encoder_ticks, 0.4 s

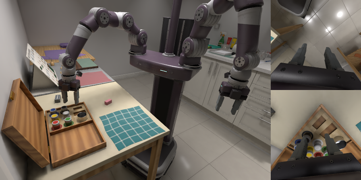R joints 9 52 20 70 3 33 -43, 554 -263 84, 8 2 -100, -52 86 -3, 52. L joints 57 12 28 120 0 20 -40, 218 427 169, -1 -1 -100, -29 96 0, 54. Torso joints 762. Base. Camera 909 404 532, -73 -50 -47, -59 80 6
2155,2637,2280,2844,2083,2427,1558,52,2692,2190,2372,3412,2048,2270,1594,54,762,0,0,2048

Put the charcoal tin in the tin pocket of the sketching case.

2277,2700,2238,2764,2059,2514,1296,52,2692,2190,2372,3413,2047,2270,1596,54,762,0,0,2048
